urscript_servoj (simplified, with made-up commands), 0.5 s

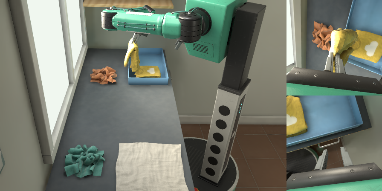R joints -14 37 -6 140 23 -93 1, 394 -305 943, 42 0 -91, 46 -86 21, 36. L joints 86 12 -99 101 65 -95 37, 554 -6 1029, 32 23 -92, -74 -55 -39, 6. Torso joints 756. Base. Camera -443 1420 1782, 45 -70 -55, -83 -56 3
right: servoj([-0.2400, 0.6422, -0.1096, 2.4474, 0.4061, -1.6242, 0.0120])
right: rq_move(171)
left: servoj([1.4945, 0.2072, -1.7289, 1.7629, 1.1374, -1.6527, 0.6525])
left: rq_move(241)
set_torso([0.756])
set_base([0.000, 0.000, 0.0000])

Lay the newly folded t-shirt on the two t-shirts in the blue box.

left: servoj([1.4885, 0.1239, -1.8240, 1.7625, 1.0143, -1.7191, 0.7370])
left: rq_move(239)
set_base([0.000, 0.000, -0.0003])
